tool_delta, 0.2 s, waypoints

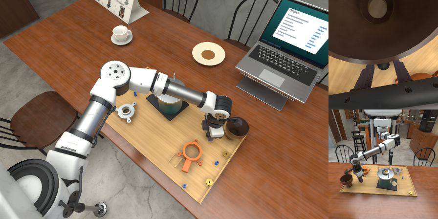R 183 780 330, 0 100 -1, 9 -1 -100, 42. Base. Camera 1537, -2 86 51, 100 2 0

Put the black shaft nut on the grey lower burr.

R499500500500500500476 B500500500
